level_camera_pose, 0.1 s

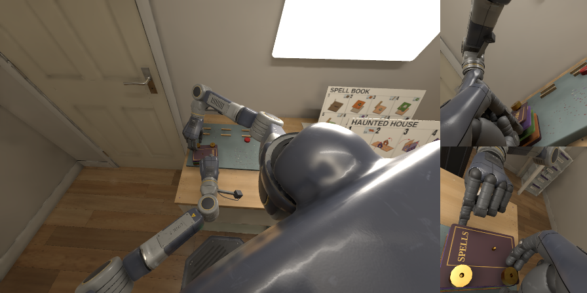R -107 557 450, 0 100 0, -42 0 -91, 31, tips 15 24 124, 24 70 125, 6 70 125, -10 40 66, -21 39 59. L -27 576 364, -2 73 68, 2 68 -73, 0, tips 21 -44 80, 18 -47 124, 6 -43 74, -10 -40 66, -22 -39 60. Base. Head -41 52. Camera 627, 0 79 62, 100 0 0
R473639362500600500458500409031t500500500i500500500m500500500r500500500l500500500 L493644341498573568502568427000t500500500i500500500m500500500r500500500l500500500 B500500500 E500500

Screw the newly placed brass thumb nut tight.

R473640362500600500458500409023t500504500i500495500m500495500l501500500 Li500499500l500500501
